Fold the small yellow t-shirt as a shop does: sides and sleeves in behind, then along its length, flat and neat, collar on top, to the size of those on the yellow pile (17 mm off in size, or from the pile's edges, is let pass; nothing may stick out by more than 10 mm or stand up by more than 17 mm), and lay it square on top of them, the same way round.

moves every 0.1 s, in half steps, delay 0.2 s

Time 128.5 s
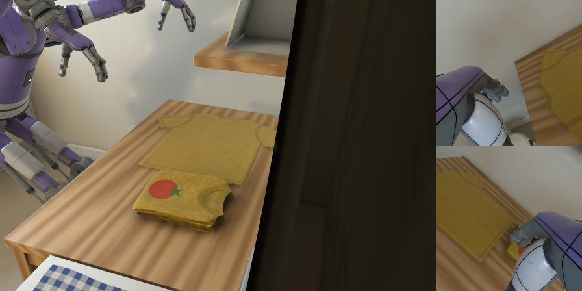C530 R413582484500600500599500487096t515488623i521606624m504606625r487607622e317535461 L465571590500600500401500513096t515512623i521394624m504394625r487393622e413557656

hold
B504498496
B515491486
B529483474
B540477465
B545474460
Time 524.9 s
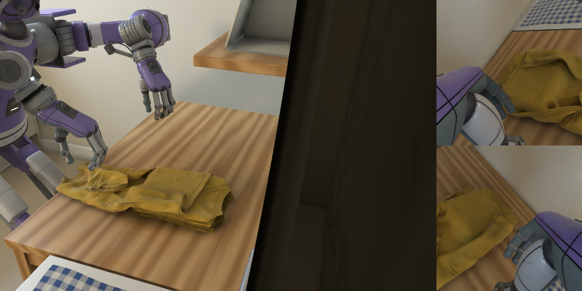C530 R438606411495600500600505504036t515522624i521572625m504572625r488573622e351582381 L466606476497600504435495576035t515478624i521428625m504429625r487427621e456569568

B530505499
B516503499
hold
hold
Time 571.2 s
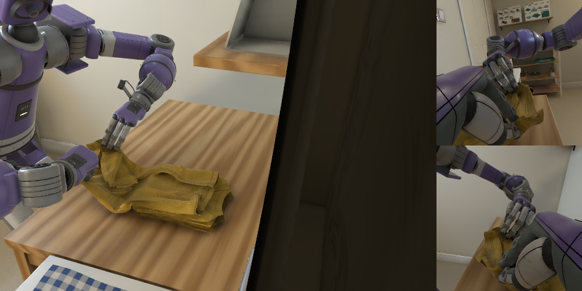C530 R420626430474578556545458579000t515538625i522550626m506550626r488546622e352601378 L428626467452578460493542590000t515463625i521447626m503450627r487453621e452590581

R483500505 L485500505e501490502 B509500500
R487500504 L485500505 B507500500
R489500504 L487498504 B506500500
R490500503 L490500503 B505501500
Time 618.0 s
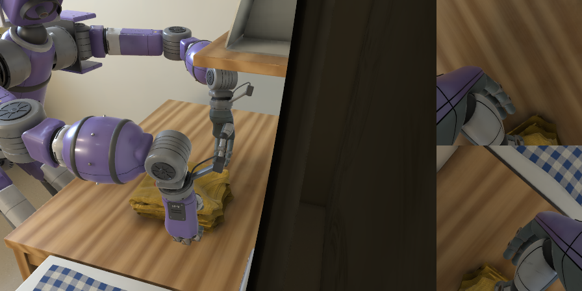C530 R495632399521562576492578438032t515523624i521571625m504570625r488571621e414582397 L509632459487561422481421441032t515477624i521430625m504429625r488429622e471575544

R505500523 L498500473
R505502523 L496500476
R506502519 L498500480
R505500515 L498498486
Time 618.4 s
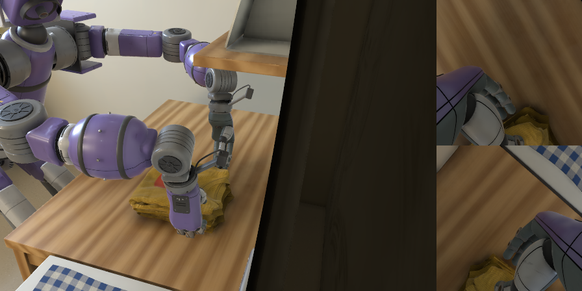C530 R497632404521562576492578438032t515523624i521571625m504570625r488571621e414582398 L508632453487561422481421441032t515477624i521430625m504429625r488429622e471575539

R503500510 L499498492
L501500496
R501500502
hold
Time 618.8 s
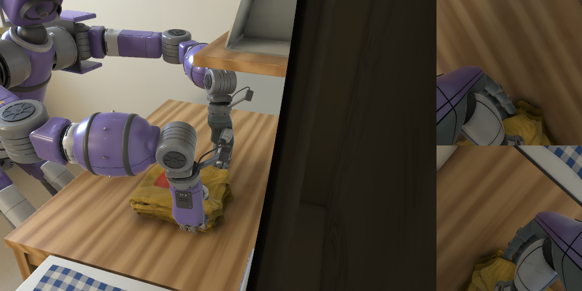C530 R498632407521562576492578438032t515523624i521571625m504570625r488571621e414582398 L508632450487561422481421441032t515477624i521430625m504429625r488429622e471575537

hold
R501500502 L499500496
R502500506 L498500494
R502500508 L499500490
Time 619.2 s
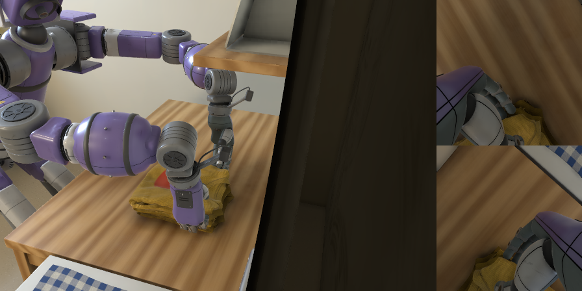C530 R498632407521562576492578438032t515523624i521571625m504570625r488571621e414583398 L508632450487561422481421441032t515477624i521430625m504429625r488429622e471575537

R503500510 L499500490
R503500510 L499502490
R502500508 L500502494
L499500496
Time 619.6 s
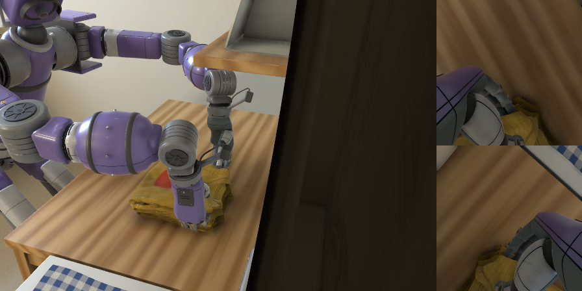C530 R498632409521562576492578438032t515523624i521571625m504570625r488571621e415583399 L508632448487561422481421441032t515477624i521430625m504429625r488429622e471576535

hold
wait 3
R501502502t500504500i500496500m500495500r500495500 L499502498t500494500i500504500m500504500r500505500
R501504502 L499504496
R501504504t500504500i500496500m500495500 L499504496i500504500r500505500
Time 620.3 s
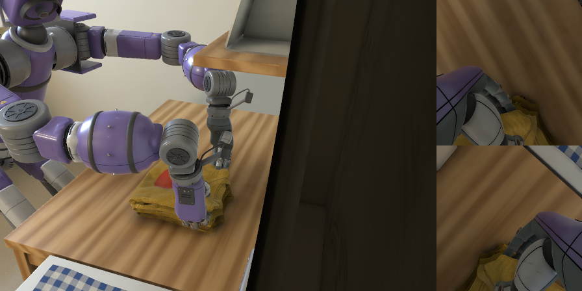C530 R499632410521562576492578438032t515523624i521571625m504570625r488571621e415583399 L507632448487561422481421441032t515477624i521430625m504429625r488429622e471576534

R501504504t500503500i500496500m500495500r500495500 L499504498t500495500i500504500m500504500r500505500
Rt500503500i500496500m500495500r500495500 L499502498i500504500m500504500r500505500
Rt500503500i500496500m500495500r500495500 Lt500496500i500504500m500504500r500505500
Rt500503500i500496500m500495500r500495500 Lt500496500i500504500m500504500r500505500
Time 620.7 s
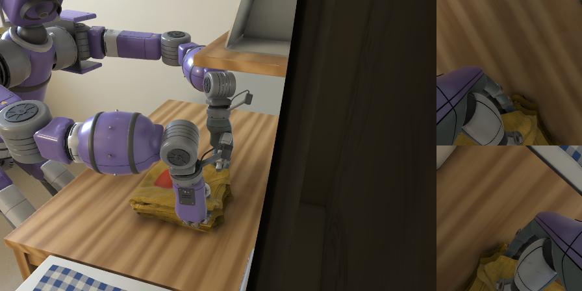C530 R499633411521562576492578438022t515528624i521565625m504563625r488564622e415583399 L507633447487561422481421441020t515470624i521435625m504434625r488436622e471576534

Rt500503500i500496500m500495500r500495500 Lt500496500i500504500m500504500r500505500
Rt500504500i500496500m500495500r500495500 L503500501t500496500i500504500m500504500r500505500
R501500497t500504500i500496500m500495500r500495500 Lt500496500i500504500m500504500r500505500
R501498496t500504500i500496500m500495500r500495500 L501500504t500496500i500504500m500504500r500505500
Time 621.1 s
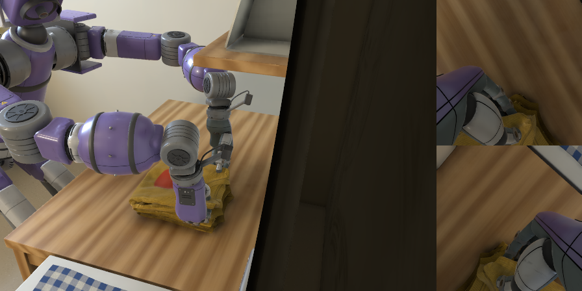C530 R499633411521562576492578438013t515531624i521560625m504557625r488558622e415583399 L507633447487561422481421441010t515465624i521440625m504439625r488442622e471576534

R499498496t500504500i500495500m500494500r500495500 L501498504t500495500i500505500m500504500r500505500
R499498498t500504500i500495500m500494500r500495500 Lt500495500i500505500m500504500r500506500
Rt500504500i500495500m500495499r500495500 L500498500t500494500i500506500m500505500r500506500
R500498500t500505500i500494500m500496499r500495500 Lt500492499i500507499m500505500
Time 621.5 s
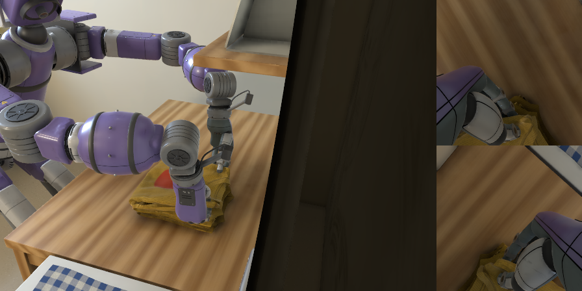C530 R499633410521562576492578438003t515535624i521556625m504551626r488552622e415583399 L508633447487561422481421441003t515462625i521444626m504444625r488448622e471576534

Rt500507500i500494499 Lt500496498i500508498m500506499
Rt500503499i500493498 Lt500496498m500507499
Rt502518494i499490496m501493497 Li499504499m500507499r500501499
Rt504532486i498482492m502489494 Lt501486496i499506498m500503498
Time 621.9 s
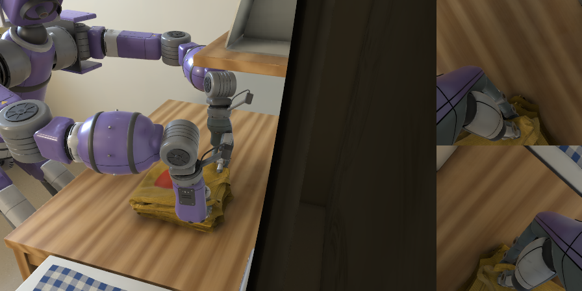C530 R499633410521562576492578438001t515535626i521552626m503550627r487547622e415583399 L508632447487561422481421441002t515464626i522447626m504447626r488452622e471576534

Rt506543478i497477488m502486492 Lt503471489i498514494m501506495
Lt505459480i497522489m501510493
Lt506456477i497524488m501512493
hold
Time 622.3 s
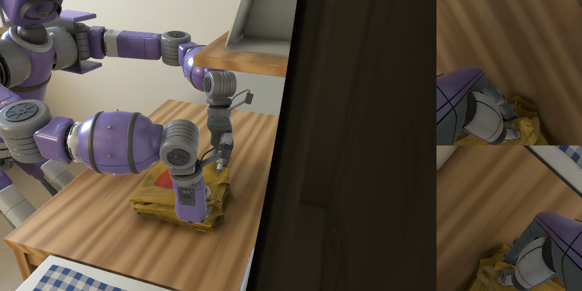C530 R499633410521562576492578438000t515536625i521551626m506550627r487547622e415583399 L508632447487561422481421441001t515463626i522448626m504447626r488453622e471576534

Ri497476488
hold
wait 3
R498498501499502498500e493494490 L498496501501500497500
R494494500499502496500 L494494502501500496500
